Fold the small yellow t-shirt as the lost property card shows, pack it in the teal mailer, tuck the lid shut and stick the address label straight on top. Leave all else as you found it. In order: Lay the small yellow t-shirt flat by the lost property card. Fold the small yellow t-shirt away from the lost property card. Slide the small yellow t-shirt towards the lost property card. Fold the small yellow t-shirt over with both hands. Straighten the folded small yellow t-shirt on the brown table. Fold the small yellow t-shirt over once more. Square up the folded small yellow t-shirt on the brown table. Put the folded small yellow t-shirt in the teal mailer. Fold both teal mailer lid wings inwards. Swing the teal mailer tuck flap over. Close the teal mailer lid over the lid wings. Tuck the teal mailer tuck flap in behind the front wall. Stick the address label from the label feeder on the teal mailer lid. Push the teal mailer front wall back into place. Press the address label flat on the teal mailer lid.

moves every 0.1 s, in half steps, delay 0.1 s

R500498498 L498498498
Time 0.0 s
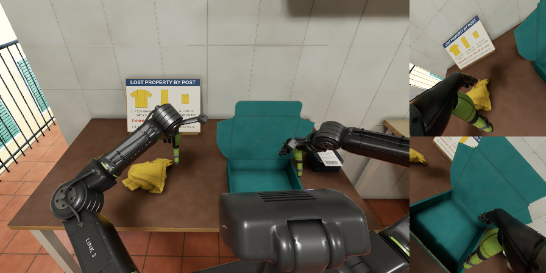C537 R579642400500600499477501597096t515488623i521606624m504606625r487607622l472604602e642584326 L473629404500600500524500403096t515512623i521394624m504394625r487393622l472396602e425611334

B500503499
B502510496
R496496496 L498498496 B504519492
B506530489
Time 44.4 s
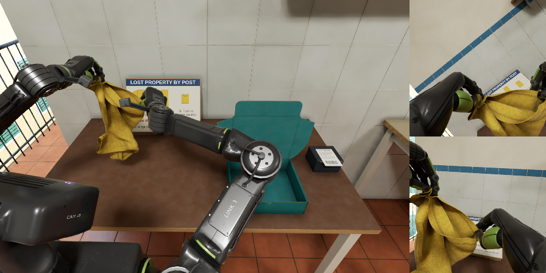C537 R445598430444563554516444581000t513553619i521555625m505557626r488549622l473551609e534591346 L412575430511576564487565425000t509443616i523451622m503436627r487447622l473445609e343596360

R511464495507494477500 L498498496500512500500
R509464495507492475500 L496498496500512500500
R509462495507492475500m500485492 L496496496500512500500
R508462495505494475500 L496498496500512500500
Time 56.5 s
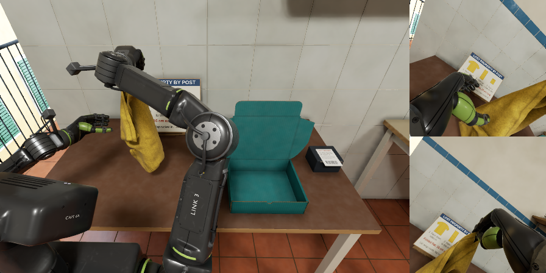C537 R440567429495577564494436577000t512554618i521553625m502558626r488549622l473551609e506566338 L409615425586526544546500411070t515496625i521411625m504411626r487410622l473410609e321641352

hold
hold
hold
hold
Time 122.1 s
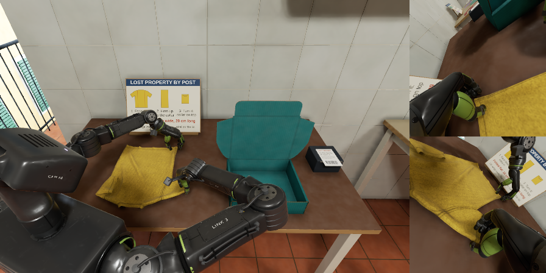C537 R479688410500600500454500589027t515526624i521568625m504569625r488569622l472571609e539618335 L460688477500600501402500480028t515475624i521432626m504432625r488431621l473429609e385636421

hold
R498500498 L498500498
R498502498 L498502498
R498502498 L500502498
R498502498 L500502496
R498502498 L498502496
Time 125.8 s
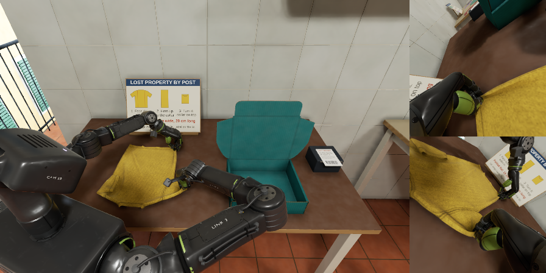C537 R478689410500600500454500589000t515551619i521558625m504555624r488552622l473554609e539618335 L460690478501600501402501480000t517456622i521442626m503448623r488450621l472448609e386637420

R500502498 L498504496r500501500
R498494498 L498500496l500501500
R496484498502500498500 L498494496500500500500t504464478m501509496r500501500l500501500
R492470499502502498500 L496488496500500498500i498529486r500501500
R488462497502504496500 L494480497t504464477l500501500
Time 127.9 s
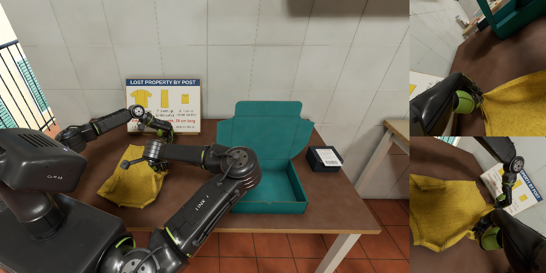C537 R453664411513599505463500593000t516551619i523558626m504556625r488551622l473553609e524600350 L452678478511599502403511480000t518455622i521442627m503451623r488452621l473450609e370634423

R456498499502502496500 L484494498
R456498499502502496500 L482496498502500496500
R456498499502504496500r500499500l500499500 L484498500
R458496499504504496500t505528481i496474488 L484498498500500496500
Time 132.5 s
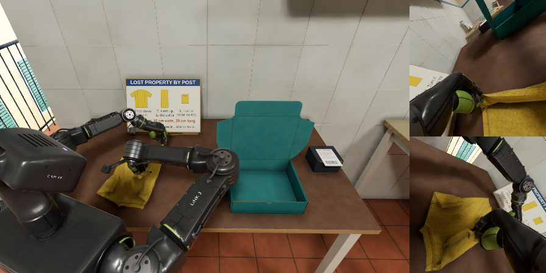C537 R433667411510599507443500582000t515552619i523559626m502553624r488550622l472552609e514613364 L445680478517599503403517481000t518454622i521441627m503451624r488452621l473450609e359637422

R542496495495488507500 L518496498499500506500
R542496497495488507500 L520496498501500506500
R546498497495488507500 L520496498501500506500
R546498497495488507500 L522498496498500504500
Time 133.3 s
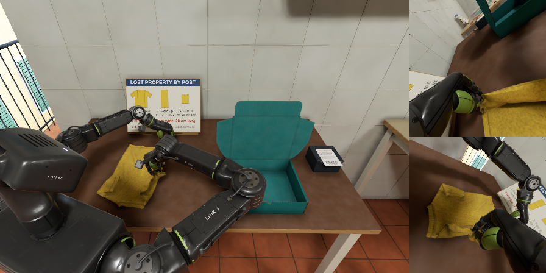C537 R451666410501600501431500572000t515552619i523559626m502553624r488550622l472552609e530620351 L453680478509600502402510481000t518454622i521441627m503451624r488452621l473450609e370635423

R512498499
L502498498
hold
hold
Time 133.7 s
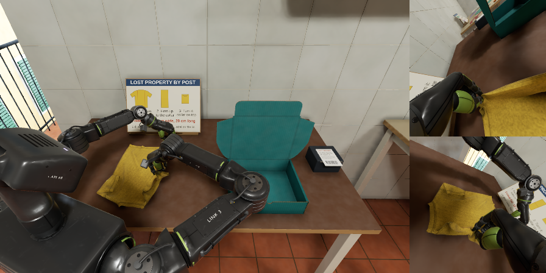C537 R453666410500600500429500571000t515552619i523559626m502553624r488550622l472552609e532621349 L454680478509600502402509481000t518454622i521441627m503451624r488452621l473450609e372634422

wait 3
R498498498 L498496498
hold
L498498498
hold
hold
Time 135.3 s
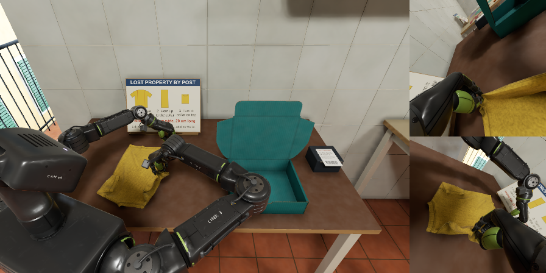C537 R455667410499600500431500572000t515552619i523559626m502553624r488550622l472552609e533622347 L454680478508600502402508481000t518454622i521441627m503451624r488452621l473450609e373634422

R538512498500510500500 L512504497
R540514498500512500500 L514506496500500504500
R538518496500512500500 L512508499500498504500
R538520496500512500500e513506476 L510506499
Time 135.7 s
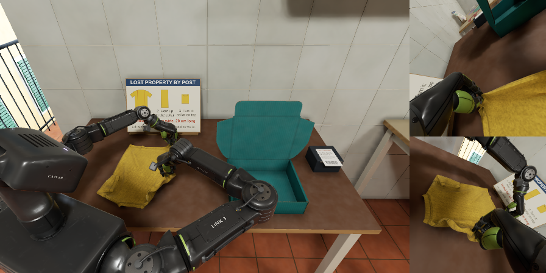C537 R463670410499600500436500577000t515552619i523559626m502553624r488550622l472552609e536623342 L457682478506600501402506481000t518454622i521441627m503451624r488452621l473450609e377634422

R534520496500510500500e512506479 L510506497500500502500
R532522498500510500500e510506481 L508508497500500504500
R530526497500510500500e508512483 L508508497
R530526497500512500500 L508506497500500502500
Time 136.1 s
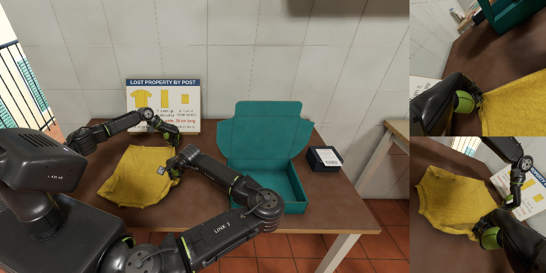C537 R471675410499600500443500582000t515552619i523559626m502553624r488550622l472552609e539625337 L459684478503600501402503480000t518454622i521441627m503451624r488452621l473450609e381635421

R528530497500512500500 L506508497498500502500
R526534497500510498500 L504510500498500502500
R520534496500508498500 L504508498500500502500
R516530496502508500500 L502508498500500502500
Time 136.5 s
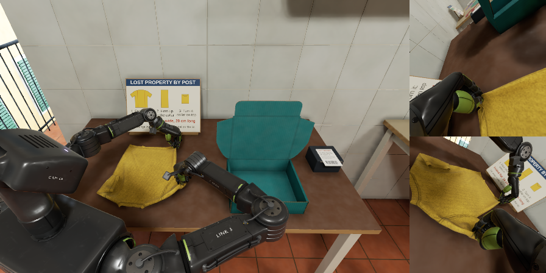C537 R476681410499600500449500586000t515552619i523559626m502553624r488550622l472552609e541628333 L461686478502600500402501480000t517454622i521441627m503451624r488452621l473450609e385636421

R512522497502506500500 L502506498500500502500
R510516497500504500500 L502504498
R504508498
R500502500500502500500
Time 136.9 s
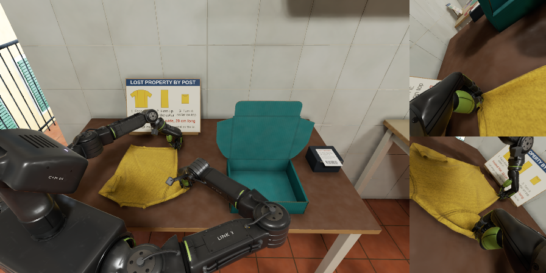C537 R480687409499600500454500589000t515552619i523559626m502553624r488550622l472552609e542631331 L462688478500600500402500480000t517454622i521441627m503450624r488452621l473450609e387636420

hold
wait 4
Rt505525484i497475489m502491496r500501500l500501500
R498496498t502509495i498485494m502497498r500505500l500505500
Rt500490503i498496498m501504500r500508500l499508500
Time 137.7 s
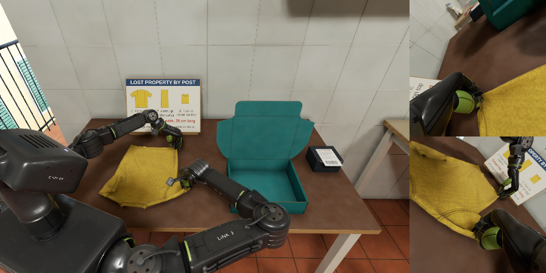C537 R480688409499600500454500589000t515552619i522559626m502553624r488550622l473552609e542631331 L462688478500600500402500480000t517454622i521441627m503450624r488452621l473450609e387636420

Rt500481505i499502499m501508501r500508500l500509500
Rt499477505i498503499m501510501r500509500l500507500
R498496498t500479504i499505500m501508501l501506500
Rt500491501i500505500r500506500l500506500
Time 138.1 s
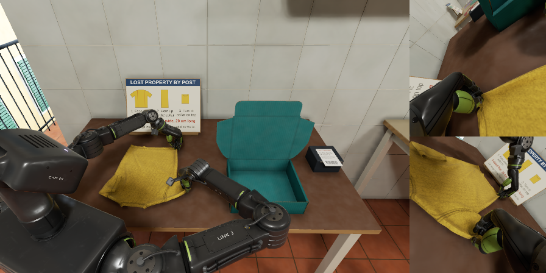C537 R480688409499600500454500589014t515533624i521561625m504562625r488561622l472562609e542631331 L462688478500600500402500480000t517454622i521441627m503450624r488452621l473450609e387636420

Rt500496500i500505500m500504500r500506500l500507500
Ri500504500
R498496498500500498500
hold
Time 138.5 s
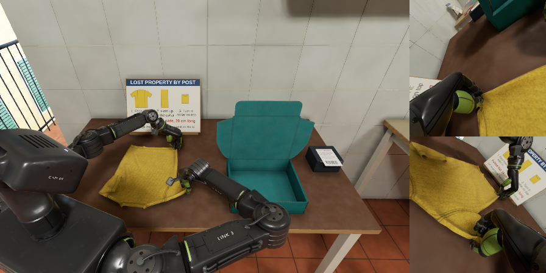C537 R480688409500600500454500589025t515526625i521567625m504567625r488567622l472569609e542631331 L462688478500600500402500480000t517454622i521441627m503450624r488452621l473450609e387636420

hold
hold
R498486498
R500472498m500501500r500501500
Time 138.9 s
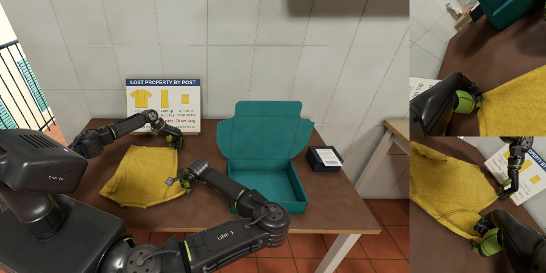C537 R480687409500600500454500589026t515526625i521567625m504567625r488568622l472570609e542631331 L462688478500600500402500480000t517454622i521441627m503450624r488452621l473450609e387636420

R500458498
R500448498i500501500l500501500
R500442498
R500442496
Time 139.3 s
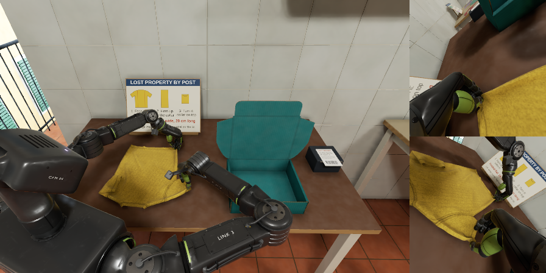C537 R481678409500600500454500589027t515526625i521568625m504568625r488569622l472570609e542627331 L462688478500600500402500480000t517454622i521441627m503450624r488452621l473450609e387636420

R500454496500498500500
R500470498
R500484500
hold
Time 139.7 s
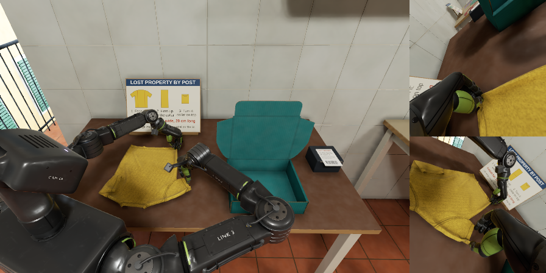C537 R481670409500600500454500589027t515526625i521568625m504568625r488569622l472571609e542624330 L462688478500600500402500480000t517454622i521441627m503450624r488452621l473450609e387636420

R498498498
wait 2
R496498498500502502500
R492498497499504506500e500496500
R483496494495506513500e500496500
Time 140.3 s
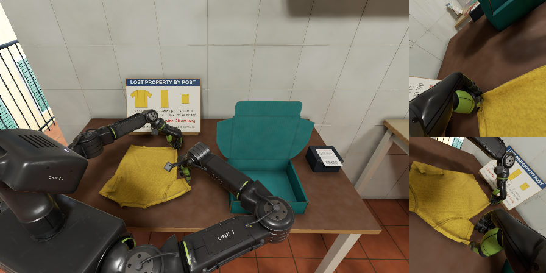C537 R480670409499600500454500589027t515526625i521568625m504568625r488569622l472571609e542624330 L462688478500600500402500480000t517454622i521441627m503450624r488452621l473450609e387636420

R475492491492510519500e500496500
R469492489489516525500e500498500
R462486488485518532500e500498500
R456484487480522538500
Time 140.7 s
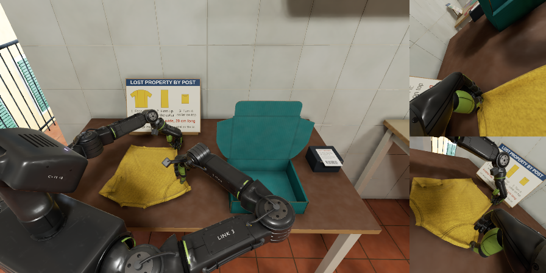C537 R475668407483598494463499593027t515526625i521568625m504568625r488569622l472571609e542623330 L462688478500600500402500480000t517454622i521441627m503450624r488452621l473450609e387636420

R452478487475526545500e500498500
R448474486472530551500e500496498
R448466488468534554500
R447458490462536559500e500498500
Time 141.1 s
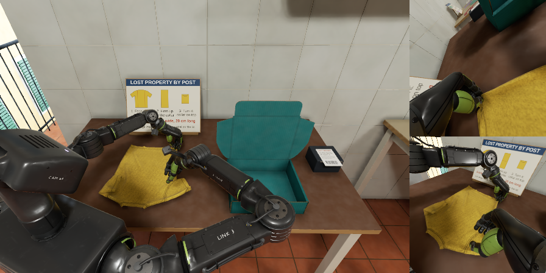C537 R463663403448584483482508598027t515526625i521568625m504568625r488569622l472571609e542622330 L462688478500600500402500480000t517454622i521441627m503450624r488452621l473450609e387636420

R449450494455538563500e500494500
R453444497449542566500e500500500
R460442502443544569500e500504500
R467438510438544571500
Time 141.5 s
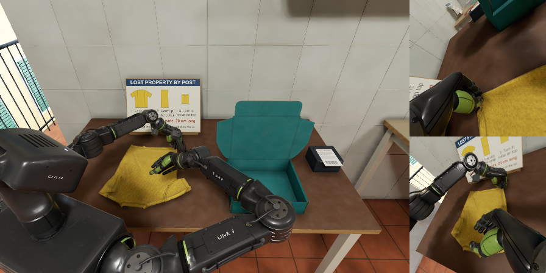C537 R451651403412543482500539592027t515526625i521568625m504568625r488569622l472571609e543622329 L462688478500600500402500480000t517454622i521441627m503450624r488452621l473450609e387636420

R476436517432544574500e500498500
R485438524428544575500e500498500
R495442529422544577500e500500500
R506450534416544578500
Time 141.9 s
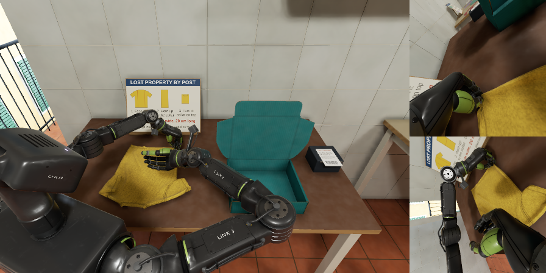C537 R447636408401486507494579561027t515526625i521568625m504568625r488569622l472571609e543621329 L462688478500600500402500480000t517454622i521441627m503450624r488452621l473450609e387636420

R516460538412544580500
R523472540412542580500
R531482541413540582500
R534494538413538582500
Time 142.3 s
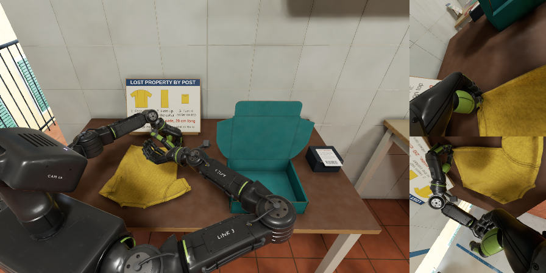C537 R452627419431456557453588512027t515526625i521568625m504568625r488569622l472571609e543621328 L462688478500600500402500480000t517454622i521441627m503450624r488452621l473450609e387636420

R536508534411536582500
R535518528412536580500
R535524524414536580500
R532532517418536580500
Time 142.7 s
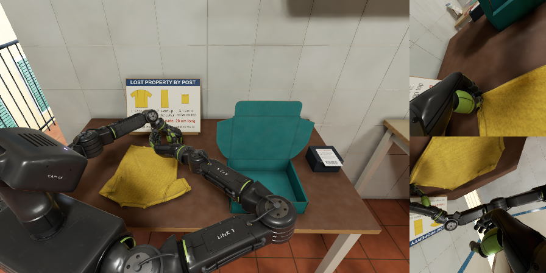C537 R461629427471474592414549487027t515526625i521568625m504568625r488569622l472571609e543620328 L462688478500600500402500480000t517454622i521441627m503450624r488452621l473450609e387636420

R527538509422534577500
R523542504426534575500
R518542498429534570500e500498500
R513540492433532566500
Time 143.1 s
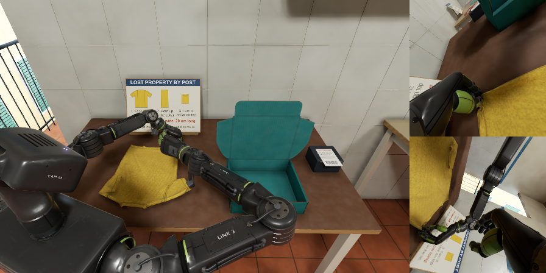C537 R469641430499531595402482505027t515526625i521568625m504568625r488569622l472571609e543621328 L462688478500600500402500480000t517454622i521441627m503450624r488452621l473450609e387636420

R511536491438530561500
R509536487442530557500e500494498
R506532485447530552500e500494498
R502528486455528547500e500500500
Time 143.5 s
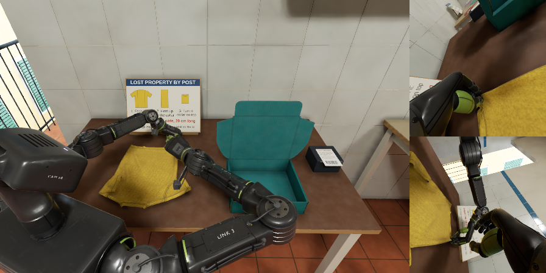C537 R472651427496569572423452542027t515526625i521568625m504568625r488569622l472571609e543619327 L462688478500600500402500480000t517454622i521441627m503450624r488452621l473450609e387636420

R500524486460526541500
R500520486464522534500
R499516488469518528500
R499512490476516523500e498496502
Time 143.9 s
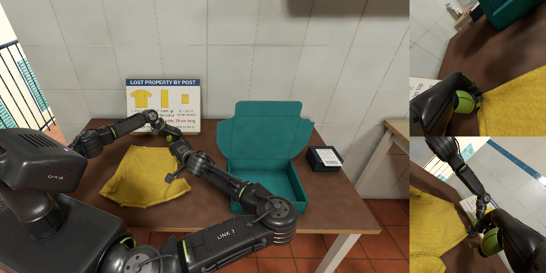C537 R472657424486584553445449566027t515526625i521568625m504568625r488569622l472571609e543620327 L462688478500600500402500480000t517454622i521441627m503450624r488452621l473450609e387636420

R497508490484512516500
R497504492489508509500
R498500496494504505500
hold
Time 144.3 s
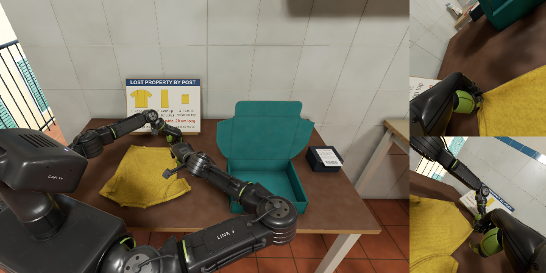C537 R472660421479588542459453578027t515526625i521568625m504568625r488569622l472571609e543619327 L462688478500600500402500480000t517454622i521441627m503450624r488452621l473450609e387636420

R498498498500500500500
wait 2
R503504494496500496500
R509512487489500495500
R514518480485500492500
